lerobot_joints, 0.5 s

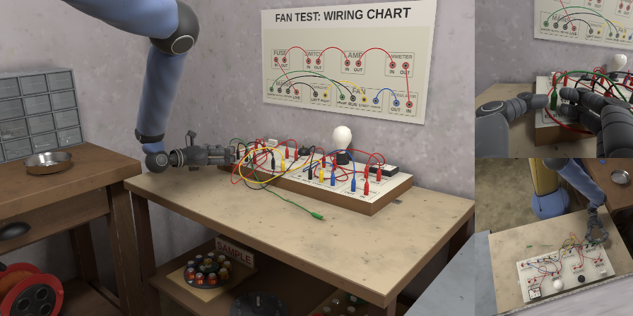R joints 72 -1 -134 64 -64 -85 -71, 963 -48 64, 94 -33 -8, -33 -95 2, 17, tips 0 -20 158, 15 18 160, -15 20 160. Torso joints 920. Base. Camera -93 -909 496, 75 58 -32, 60 -80 -4
{"j1.pos": 71.9, "j2.pos": -1.0, "j3.pos": -134.0, "j4.pos": 64.1, "j5.pos": -63.6, "j6.pos": -84.9, "j7.pos": -70.9, "grip.pos": 11, "thumb_x.pos": 0.0, "thumb_y.pos": -20.0, "thumb_z.pos": 158.4, "index_x.pos": 15.2, "index_y.pos": 17.7, "index_z.pos": 159.9, "middle_x.pos": -15.2, "middle_y.pos": 20.2, "middle_z.pos": 160.4, "t1.pos": 920.0, "forward.pos": 0.0, "left.pos": 0.0, "turn_left.pos": 0.0}

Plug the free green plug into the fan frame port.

{"j1.pos": 67.7, "j2.pos": 6.3, "j3.pos": -117.2, "j4.pos": 74.9, "j5.pos": -70.0, "j6.pos": -95.3, "j7.pos": -77.3, "grip.pos": 11, "thumb_x.pos": 0.0, "thumb_y.pos": -23.0, "thumb_z.pos": 158.4, "index_x.pos": 15.2, "index_y.pos": 21.2, "index_z.pos": 159.9, "middle_x.pos": -15.2, "middle_y.pos": 21.3, "middle_z.pos": 160.1, "t1.pos": 920.3, "forward.pos": 0.0, "left.pos": 0.0, "turn_left.pos": 0.0}
